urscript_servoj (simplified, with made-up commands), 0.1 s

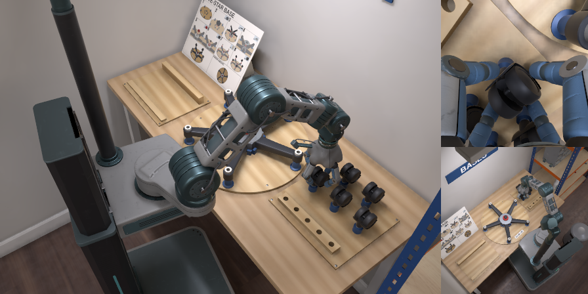R joints 66 -66 37 92 0 50 -11, 560 -153 61, 0 0 -100, 98 18 1, 58, tips 0 -39 157, 39 0 158, 0 38 158, -39 0 158. Torso joints 585. Base. Camera -83 -820 1130, 27 63 -73, 91 -41 -1
servoj([1.1551, -1.1473, 0.6483, 1.6079, -0.0074, 0.8807, -0.1859])
rq_move(163)
set_thumb([0.000, -0.039, 0.157])
set_index([0.039, 0.000, 0.158])
set_middle([0.000, 0.038, 0.158])
set_ring([-0.039, 0.000, 0.158])
set_torso([0.585])
set_base([0.000, 0.000, 0.0000])

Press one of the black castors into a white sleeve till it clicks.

rq_move(179)
set_thumb([0.000, -0.034, 0.157])
set_index([0.034, 0.000, 0.158])
set_middle([0.000, 0.032, 0.158])
set_ring([-0.033, 0.000, 0.158])
